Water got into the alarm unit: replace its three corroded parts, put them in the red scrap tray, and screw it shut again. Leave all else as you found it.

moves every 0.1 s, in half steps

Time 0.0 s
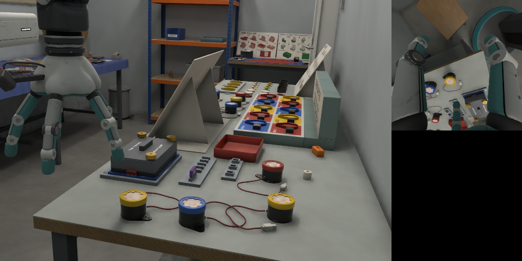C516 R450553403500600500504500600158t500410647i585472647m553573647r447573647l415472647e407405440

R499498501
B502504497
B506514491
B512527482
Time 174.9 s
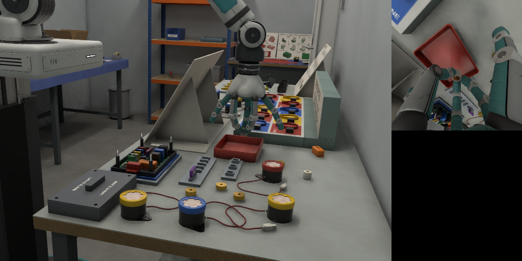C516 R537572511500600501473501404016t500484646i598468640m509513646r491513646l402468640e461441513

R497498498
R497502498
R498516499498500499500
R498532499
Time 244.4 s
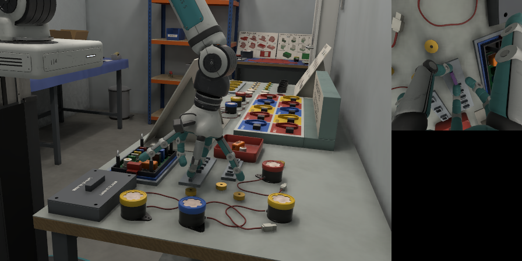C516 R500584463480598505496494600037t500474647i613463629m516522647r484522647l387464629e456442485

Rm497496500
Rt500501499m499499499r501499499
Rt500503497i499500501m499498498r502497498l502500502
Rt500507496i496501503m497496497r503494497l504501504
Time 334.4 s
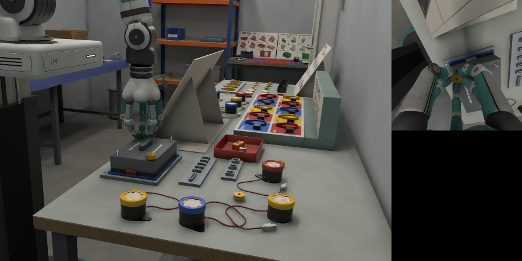C516 R467575502500600500504500400021t500481646i517494645m511515646r489515645l483494645e434416508

Rl499500500
R497496498501502498500i501500500m500501500
R497498498t500499500r500501500l500499500
Ri502500499m500502499r499501499l499499499
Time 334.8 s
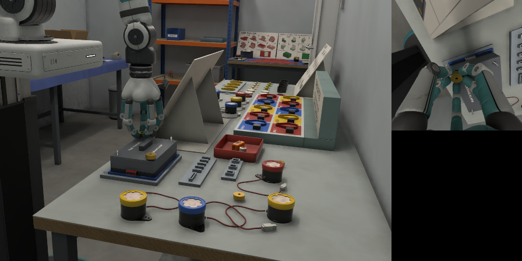C516 R466575502501600500501500400024t500480646i519494646m512516646r488516646l481493645e433416508

R498498499500496500500r499501500
R498498499499464502500l499500500
R498498499499422502500i500501500m501500500
R497500501499398502500i499500500l501500500
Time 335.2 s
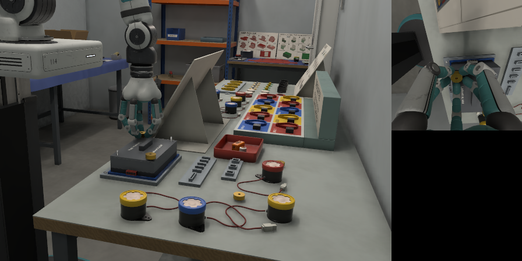C516 R467575502500600500538500407026t500479646i520494645m512517645r487517645l480493645e434416508

R497500501500394500500t500499500i501500501m501501501l500500501
R498498499500392500500t500498500i502499501m501502501r499501501l498500501
R497498498500392500500i502499501m501502501r499502501
R498498499500392500500
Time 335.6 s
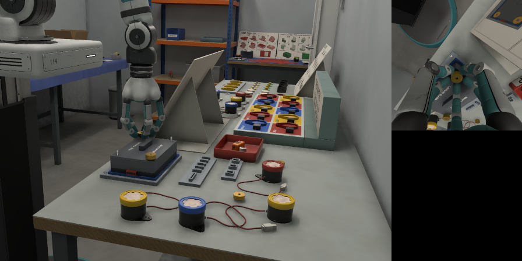C516 R466575503500600500592500462029t500478646i521493646m513518646r487518646l479493646e434416508

R498500499500392500500t500499501
R498500499500392500500
R497498498500392500500t500499500l499500500
R498498499500392500500
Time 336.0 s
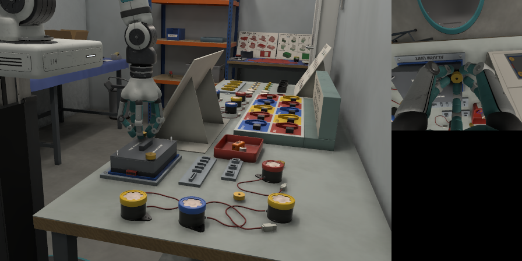C516 R466575502500600500592500539030t500477647i521493646m513519646r486518646l478493646e434416508

R498498499500392500500
R498500499500392500500
R498498499500394500500
R498498499500392500500
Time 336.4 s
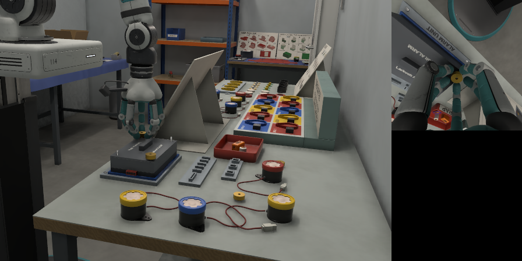C516 R467575502500600500537500593030t500476646i521493646m513519646r486518646l478493646e434416508

R498498499500392500500
R497500498500392500500
R497500498500392500500m500499500
R497500501500392500500t500504500i497501500m498496500r502497500l503501500
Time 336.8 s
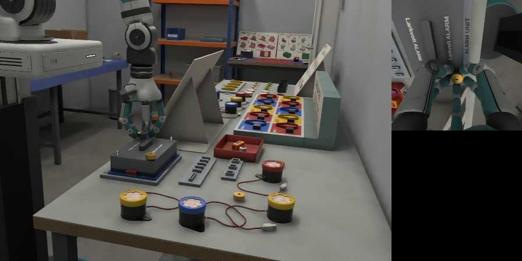C516 R466575502500600500460500591030t500476646i521493646m513518647r486518646l478493646e434416508

R497498501498396499500m497496500r503496500l504501500
R498498499500430500500t500505500i496501500m497496500
R497498498500478500500t500504500i496501500r502497500l504501500
R498498499500534500500t500502499i497501499m497497498r502497498l503501499
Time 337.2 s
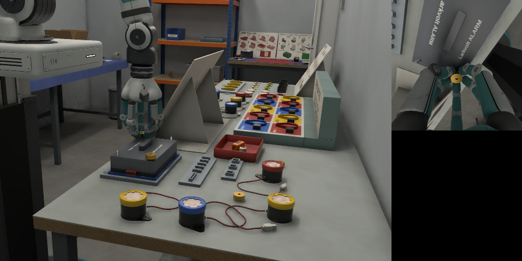C516 R466575502500600500429500571022t500481647i518494647m511515647r489515647l481494647e434416508

R498498499500580500500t500505497i493502496m495492495r505493495l507502496
R498500499501602498500t500507496i490504494m493490493r507491494l510503494
R498498499501606498500t500507496i490504494m493490493r507490494l511503494
R497498498500606500500t500508495i489505493m492489492r507489493l511503493
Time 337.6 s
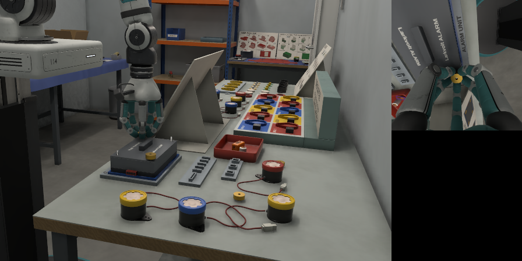C516 R466575503500600500494500600019t500482646i517494646m510514646r490515646l483494645e434416508

R497498498500606500500i488505493l512504493
R498498499500606500500r507489493
R498496499500606500500t500508496
R498496499500606500500
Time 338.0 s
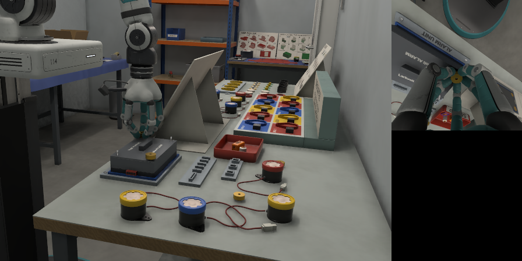C516 R466575503500600500566500575019t500482645i517494645m510514646r490514646l483494645e434416508

R498496499500606500500
R497498498500606500500
R497498498500606500500
R498498499500608500500
